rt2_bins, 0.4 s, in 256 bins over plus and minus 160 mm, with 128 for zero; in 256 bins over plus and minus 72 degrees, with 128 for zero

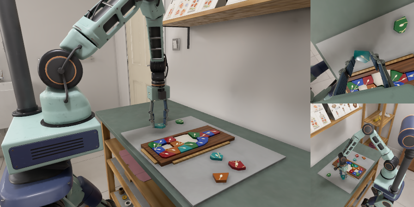R 441 175 67, 0 0 -100, 100 -9 0, 56. Base. Camera -7 -606 419, 46 84 -27, 87 -49 -3

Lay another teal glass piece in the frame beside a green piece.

0 153 75 130 127 128 59 162 128 128 128
